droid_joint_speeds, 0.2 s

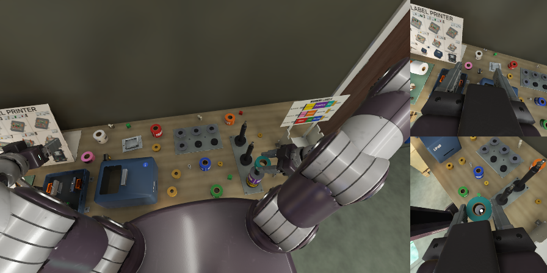R joints 56 27 26 126 -117 -42 1, 278 -276 236, 33 58 -75, 87 -50 -1, 54. L joints 57 14 10 133 -70 -41 27, 385 431 377, 79 8 -61, 9 -100 0, 72. Torso joints 893. Base. Camera 9 -11 905, 53 -9 -85, -16 -99 0

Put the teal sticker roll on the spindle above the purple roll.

[0.08, 0.19, 0.12, -0.17, 0.10, -0.05, -0.25, 0.47, -0.01, -0.01, 0.00, 0.00, 0.01, 0.00, 0.00, 0.23, -0.001, 0.000, 0.000, 0.00]
